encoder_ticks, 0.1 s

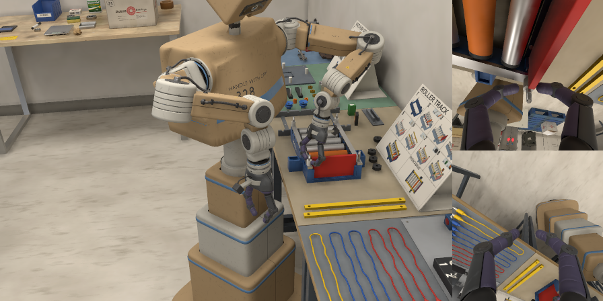R joints 117 48 -123 119 -70 9 -12, 342 -328 185, 0 0 -100, -98 18 0, 27, tips 0 -22 146, 0 21 147. L joints 85 26 -112 127 -58 -13 -21, 224 125 78, -12 -24 -96, 91 -42 -1, 26, tips 0 22 130, 0 -21 131. Torso joints 577. Base. Camera 964 -1164 995, -57 65 -50, 77 63 -5
3382,2592,644,3399,1249,2153,1910,27,0,-22,146,0,21,147,3017,2348,772,3488,1393,1902,1814,26,0,22,130,0,-21,131,577,0,0,2048

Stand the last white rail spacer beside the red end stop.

3382,2592,644,3400,1249,2153,1910,27,0,-22,146,0,22,147,3072,2373,797,3543,1363,1947,1860,28,0,23,130,0,-22,131,577,0,0,2048
